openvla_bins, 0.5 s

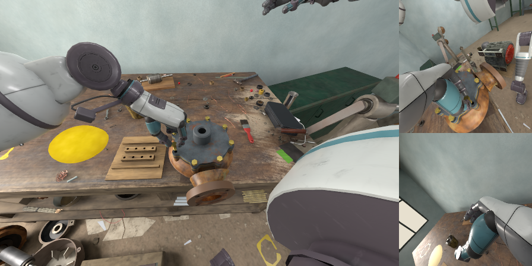R 280 -457 481, -88 48 8, -31 -69 65, 84, tips 21 6 153, 30 110 155, 6 110 155. L -82 29 420, 4 67 74, -100 5 0, 2, tips 22 -42 153, 24 -74 155, 9 -55 79. Base. Head -38 48. Camera 559, 0 -67 -74

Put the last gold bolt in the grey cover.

128 128 128 128 128 128 179 128 128 128 128 128 128 128 128 128 128 136 135 130 125 130 0 129 128 129 128 128 128 128 128 128 128 128 128 128 128
